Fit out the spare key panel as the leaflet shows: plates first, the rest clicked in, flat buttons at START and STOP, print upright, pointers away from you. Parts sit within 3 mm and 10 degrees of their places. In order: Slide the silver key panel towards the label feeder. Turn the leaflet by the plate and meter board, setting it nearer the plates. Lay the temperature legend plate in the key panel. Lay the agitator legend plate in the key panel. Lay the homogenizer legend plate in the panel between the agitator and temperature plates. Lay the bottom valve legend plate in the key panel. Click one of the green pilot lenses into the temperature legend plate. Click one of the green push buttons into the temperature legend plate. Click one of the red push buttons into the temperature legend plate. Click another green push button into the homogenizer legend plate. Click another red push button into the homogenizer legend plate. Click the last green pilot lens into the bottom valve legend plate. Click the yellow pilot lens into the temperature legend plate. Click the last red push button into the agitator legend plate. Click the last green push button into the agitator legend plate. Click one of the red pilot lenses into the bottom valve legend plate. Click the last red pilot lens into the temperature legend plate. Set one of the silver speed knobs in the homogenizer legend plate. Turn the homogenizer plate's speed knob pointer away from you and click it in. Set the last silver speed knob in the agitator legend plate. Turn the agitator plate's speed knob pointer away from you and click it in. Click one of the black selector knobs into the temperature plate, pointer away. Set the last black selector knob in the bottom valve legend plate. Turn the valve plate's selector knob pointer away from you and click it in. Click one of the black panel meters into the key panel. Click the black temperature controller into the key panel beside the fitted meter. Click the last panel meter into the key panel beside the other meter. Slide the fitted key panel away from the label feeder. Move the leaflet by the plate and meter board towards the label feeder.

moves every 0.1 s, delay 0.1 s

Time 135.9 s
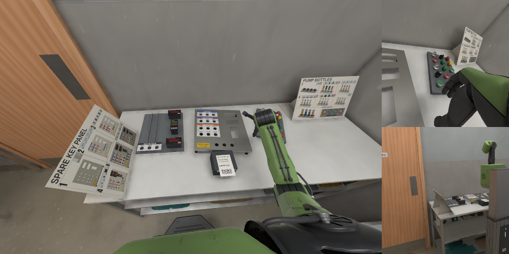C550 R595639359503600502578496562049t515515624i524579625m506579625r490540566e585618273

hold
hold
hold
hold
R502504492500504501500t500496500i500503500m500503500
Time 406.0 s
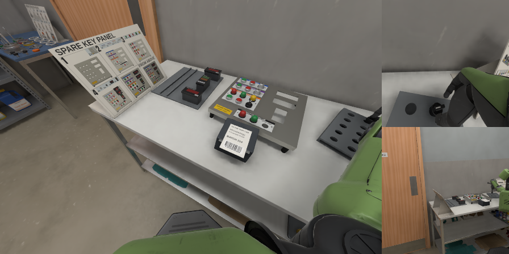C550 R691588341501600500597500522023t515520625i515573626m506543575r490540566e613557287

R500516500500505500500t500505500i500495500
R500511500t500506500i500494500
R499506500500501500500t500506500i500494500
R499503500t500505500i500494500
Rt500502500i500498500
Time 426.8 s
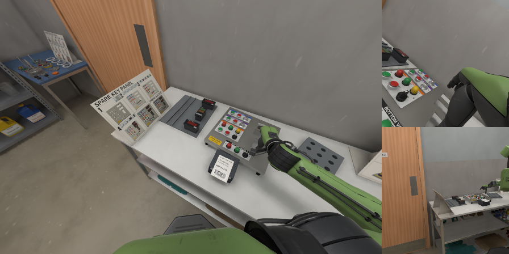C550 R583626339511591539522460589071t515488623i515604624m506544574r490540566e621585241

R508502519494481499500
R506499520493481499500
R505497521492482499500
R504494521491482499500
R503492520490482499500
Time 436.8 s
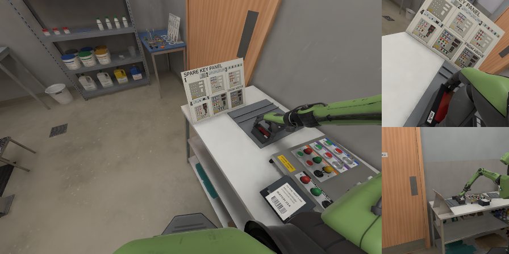C550 R597630354501600500457500590091t515495624i524600625m506601626r490540563e613529283

R500497500e501497499
R500491500r500500497e501491499
R500483500e501484499
R500476499e501479498
R500471499t501526501r500501498e501477498
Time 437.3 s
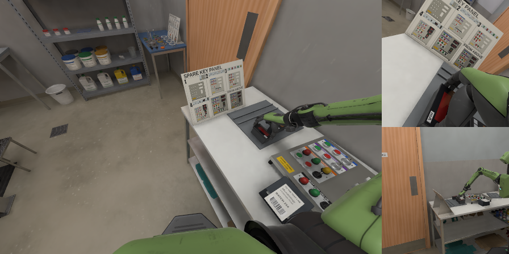C550 R597630353500600500457500590091t515495624i524601625m506601625r490540559e613529282

R500471499e501476498
R500473499e501477499
R500475498r500501499e500477500
R499474498e500477500
R499475498e500477500
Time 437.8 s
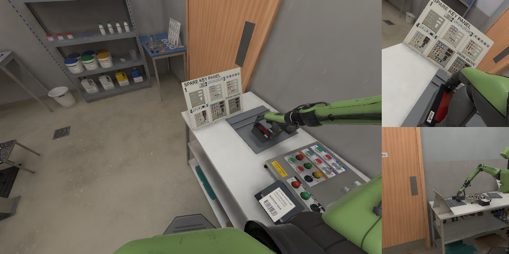C550 R597629354499600501457499590091t515495624i524601625m506601625r490542557e613528281

R500475498e500477500
R500475498e500477500
R500475498e500477500
R500474498e500477500
R500474498e500477500
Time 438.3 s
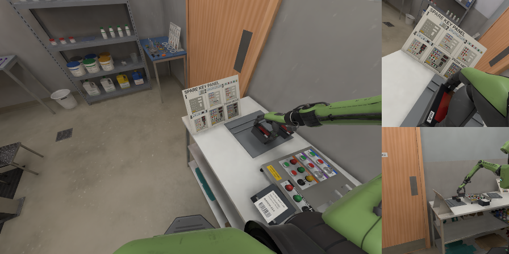C550 R597629354499600501457499590091t515495624i524601625m506601625r490542556e613529281

R500476498e500477501
R499481498e499478502
R499487499e499484502
hold
hold
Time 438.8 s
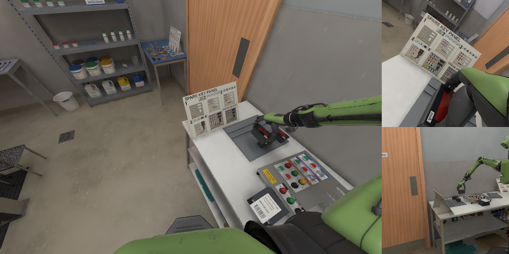C550 R597630353500600501457500590091t515495624i524601625m506601625r490542556e613529282

hold
hold
hold
R509501497499498501500
R520504493498496502500
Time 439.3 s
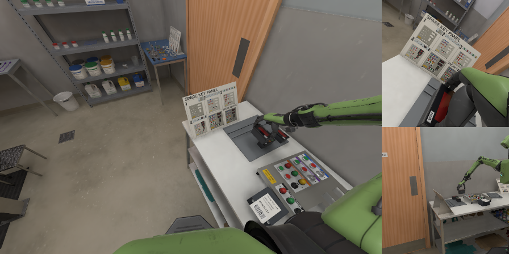C550 R597630353500600500457500590091t515495624i524601625m506601625r490542556e613529282

R532510486497497503500
R541514481497498503500
R545515475498499504500
R544513472499499504500
R543512469499499504500
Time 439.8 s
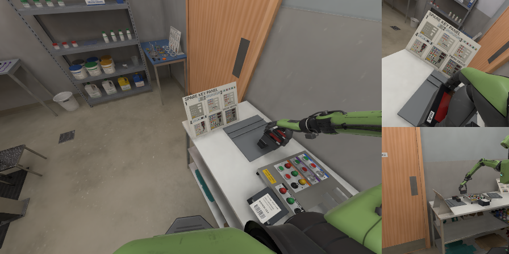C550 R614635345495600496453501588091t515495624i524601625m506601625r490542556e618538275

R543509467499499503500
R543506466498498502500
R542503465498498501500
R541499465497498501500
R540495464497498500500
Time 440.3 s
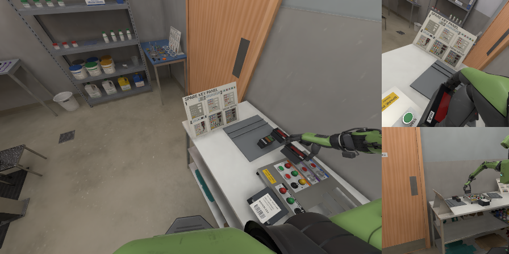C550 R636640327489599494450500587091t515495624i524601625m506601625r490542556e624548264

R539494463497498499500
R538494462498499498500
R536496459499500498500
R533500457499501497500
R528506454500503497500
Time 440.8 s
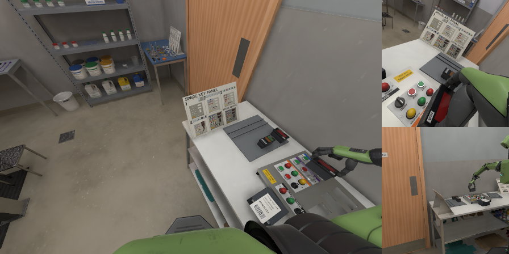C550 R659637305491599491449503586091t515495624i524601625m506601625r490542556e626555256

R524511453502504498500
R518518453503505498500
R513523456503506498500
R507526463503507498500
R503525471503507498500
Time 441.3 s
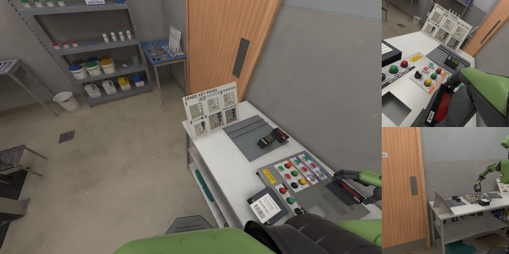C550 R669646281494600496457501590091t515495624i524601625m506601625r490542556e627564241

R500523481503507498500
R498519488502506499500
R498511495500504499500
hold
hold
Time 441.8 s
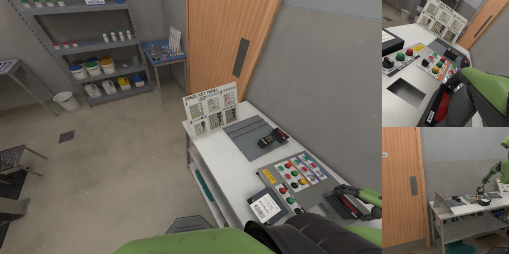C550 R669656273496600500466499594091t515495624i524601625m506601625r490542556e626569235

hold
hold
hold
R500499501
R500499504501500499500
R500500506
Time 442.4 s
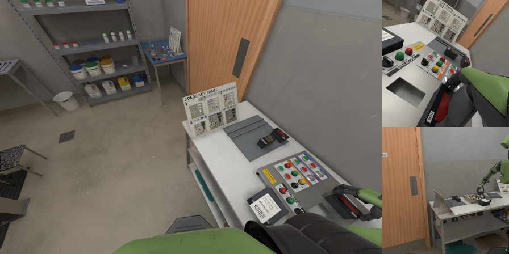C550 R670656274497600499466500594091t515495624i524601625m506601625r490542556e626568236

R500500506500500499500
R500500505500500499500
R500501504500500499500
R499502502500500499500
R499503500500500498500
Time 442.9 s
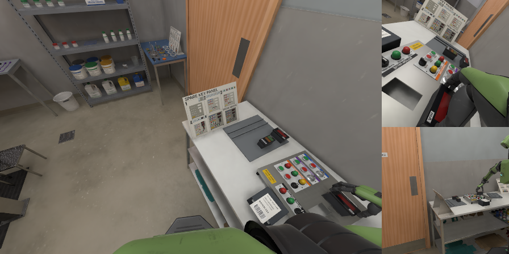C550 R670656277498600500466500594091t515495624i524601625m506601625r490542556e626568236

R499504500
R499504500501500499500
R499504500501500499500
R499503499500500499500
hold
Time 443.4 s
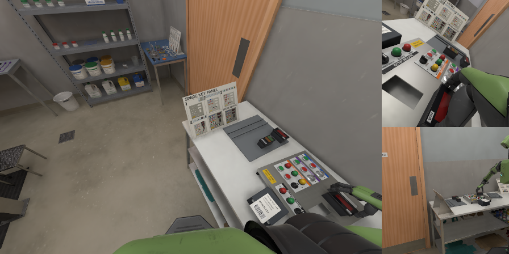C550 R669659277501600501466500594091t515495624i524601625m506601625r490542556e626569235

R500499500
hold
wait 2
R500500500
R500505500e500505500
R500512500e500513500
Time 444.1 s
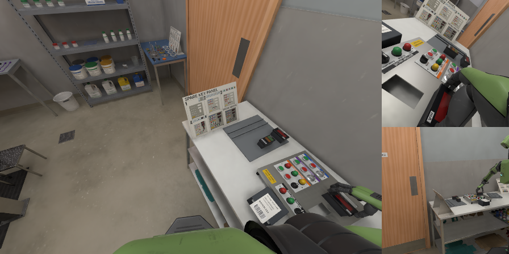C550 R669659276501600500466500594091t515495624i524601625m506601625r490542556e626569235

R500518500e500519500
R500519501e500520500
R500515501e500515500
hold
hold
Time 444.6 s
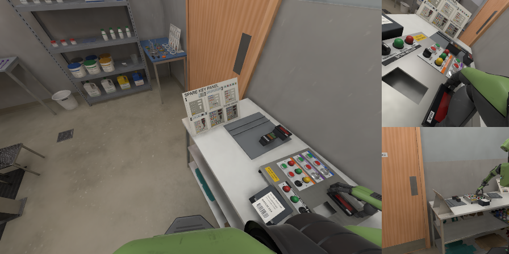C550 R669659277501600500466500594091t515495624i524601625m506601625r490542556e626569236

hold
hold
hold
Rt501518502i500491502m500493501r500501500
Rt500505501i500497501m500498501r500501500
Rt500499500i500501500m500501500r500499500
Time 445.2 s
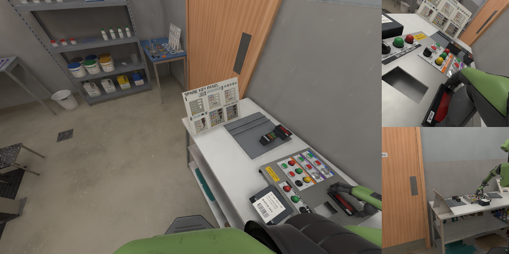C550 R669659277501600500466500594091t515495624i524601625m506601626r490543556e626569236

Rt500498500i500502500m500502500r500499500
Rt500497500i500503500m500503500
Rt500496500i500504500m500504500
Rt500496499r500499505
Rm500501500r500498506
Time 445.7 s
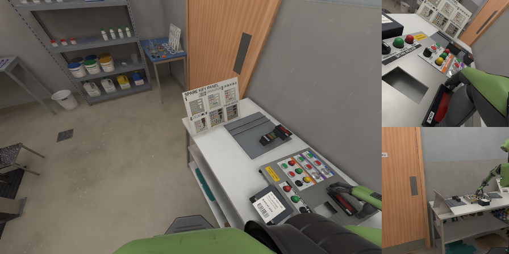C550 R669659277501600500466500594096t515489623i524606624m506606626r490542557e626569236

Ri499500500r500498506
Rr500500505
R500498500500499500500
R500494500500498501500
R500491499500497501500t500508502i500495501m500496500r500500501
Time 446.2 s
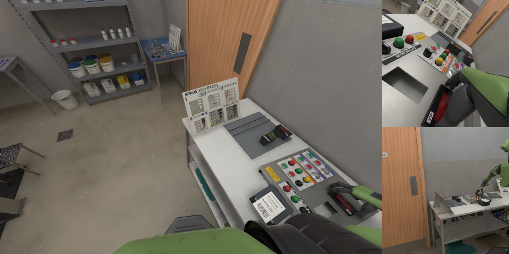C550 R669658277501600500465500594096t515488623i523605624m506606626r490541565e626568236

R500492499500497501500t500515502i501488501m500489500
R499495500i501488500
Rm500489499
Ri500499499m500496500
Ri500497500m500495500
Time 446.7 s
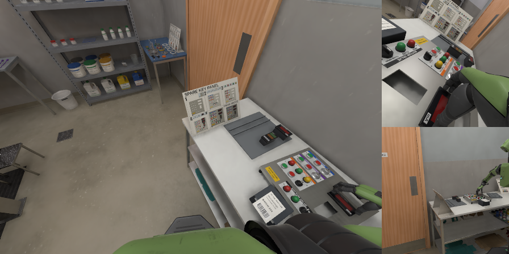C550 R669656277499600500462499592073t515504627i524592625m506593625r490540566e626568237

Rt500492499i500496501m500498500
Rt500502500i499492500m500493499r500500499
Rt500500499i500499500m500498500r500500501
R499501500t500504499
Rt500502500i500499500m500498500r500500499
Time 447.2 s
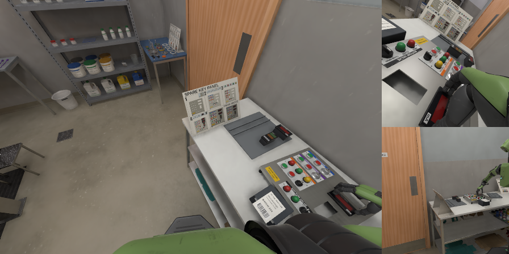C550 R669656277499600500462500593070t515503625i524587625m506588625r490540566e626568237

Rt500500499i500501500m500501500r499500500
Rt500503500i500498500m500499500r500500499
Rt501511500i500496500m500496500r500500498
Rt500502500i500501500m500500499r500500501
R500500500t500498500i500503500m500503500
R500505500e500505500
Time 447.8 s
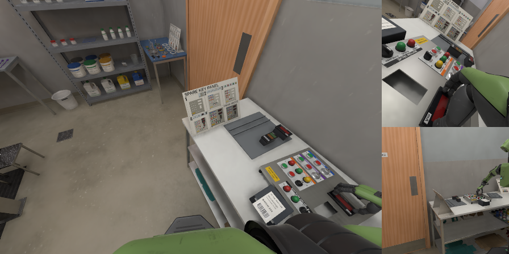C550 R669656277499600500462500593061t515509625i524586626m506585625r490540565e626568237

R500511500e500511500
R500514500e500514500
R500515499e500512499
Ri500502500
hold
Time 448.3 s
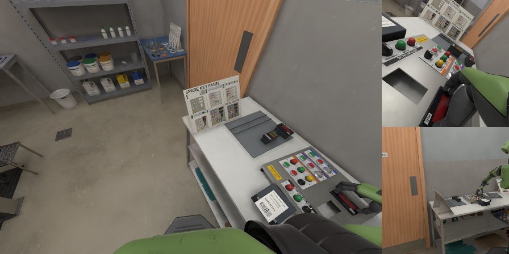C550 R672653278500600500462500592068t515505625i524587625m506587625r490540566e629567238

Ri500503500m500503501
Rt500500499
Ri500503500
R500509498500498501500t499496500i500507500m500508502
R500501498499494501500i500508500
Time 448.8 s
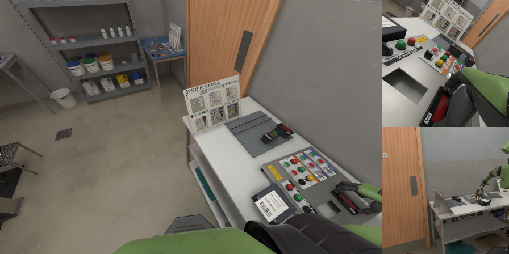C549 R671653278500600501462499592068t515505624i524588625m506588624r490540566e628567239

R500492499499490502500t499494501i500507500m501509502
R499483500500489502500t499497500i499500500
R498481500500491501500t500501500i500497500m500501499
R497488500m500497499
Rm500496499
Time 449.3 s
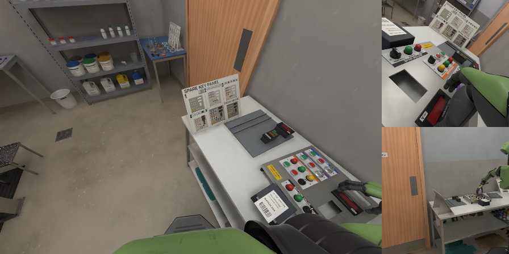C550 R670646277497600500449498586080t515500624i523594625m507596626r490540566e626565240

hold
hold
R499499500e500497499
R498496499e500495499
R499496499
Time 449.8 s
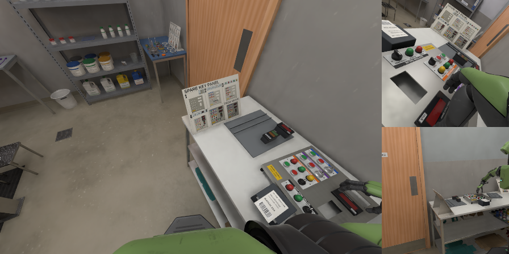C550 R669646277497600500448499585076t515502624i524592625m507593625r490540566e627564240

hold
R500500500
hold
hold
R501493511501501500500t500495500i500505500m500505500
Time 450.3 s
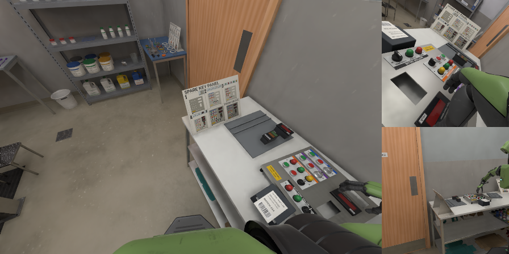C550 R669646276497600500448499585076t515502624i524592625m507593625r490540566e627565240

R504486524502503499500t500487499i500512500m500513500
R505482538503505499500t500487499i500512499m500513500
R505481546504508499500i500507499
R504481551505510500500
R502482552507512500500
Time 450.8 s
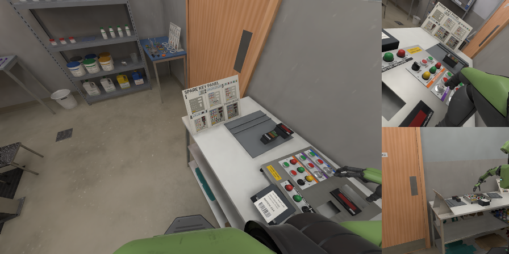C550 R671640291498600504454496589096t515489623i524603625m507606625r490540566e627562246

R501484553508513500500
R500486553509514500500
R498489553510515500500
R496493550512516500500
R494496546512517500500
